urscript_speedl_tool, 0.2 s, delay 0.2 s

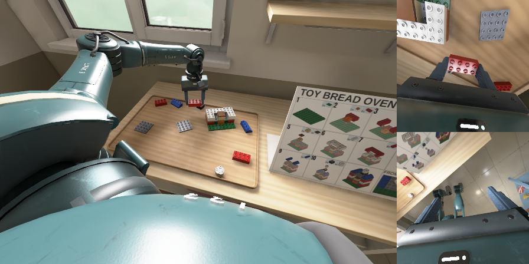R 438 166 33, 0 100 0, 77 0 -64, 110. L -16 415 572, 0 100 0, -100 0 -7, 62. Base. Head 40 48. Camera 496, 0 74 67, 100 0 0

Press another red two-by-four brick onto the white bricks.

speedl(in_tool([0.000, 0.000, 0.000, 0.00, 0.00, 0.00]), a=5) # right
rq_move(0) # right
speedl(in_tool([0.073, -0.174, -0.021, 0.00, -0.01, -0.11]), a=5) # left
rq_move(133) # left
set_base([0.000, 0.000, 0.00])
set_head([0.00, 0.00])
